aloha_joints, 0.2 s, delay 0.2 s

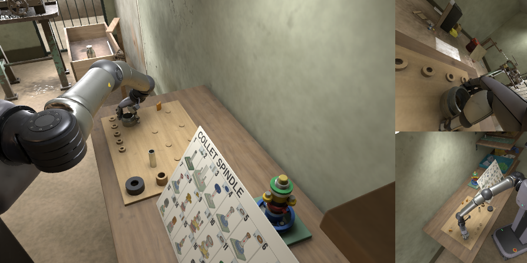R joints 94 -8 -12 43 61 -58 -112, 597 -32 34, 0 0 -100, 13 99 0, 74, tips 13 -4 104, 18 82 105, 3 83 105, -10 84 102. Torso joints 845. Base. Camera -279 -522 730, 76 17 -62, 21 -98 -1
[1.641, -0.142, -0.212, 0.753, 1.066, -1.014, -1.958, 0.92, 0.013, -0.004, 0.104, 0.018, 0.082, 0.105, 0.003, 0.083, 0.105, -0.010, 0.084, 0.102, 0.845, 0.000, 0.000, 0.000]

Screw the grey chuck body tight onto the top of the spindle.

[1.640, -0.142, -0.211, 0.753, 1.067, -1.012, -1.960, 0.75, 0.013, 0.004, 0.105, 0.017, 0.074, 0.105, 0.003, 0.075, 0.105, -0.010, 0.077, 0.102, 0.845, 0.000, 0.000, 0.000]
